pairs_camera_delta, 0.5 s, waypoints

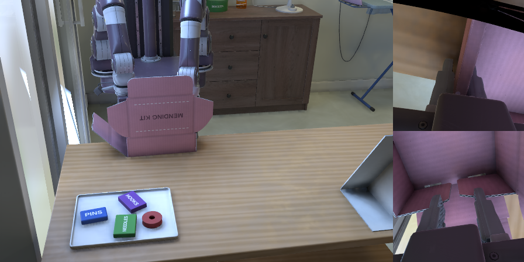R -238 -15 1489, 0 91 42, 16 42 -89, 40. L -15 14 1558, 5 88 47, -98 13 -13, 16. Base. Camera 1514, 1 -89 -46

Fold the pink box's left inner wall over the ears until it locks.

R: position x=-14 y=-31 z=-12 rotation rx=-1.5 ry=+6.8 rz=+2.6 grip=+1 | L: position x=+2 y=+6 z=+3 rotation rx=+0.4 ry=+0.2 rz=-0.5 grip=-3 | base forward=+0 left=+0 turn_left=+0.0
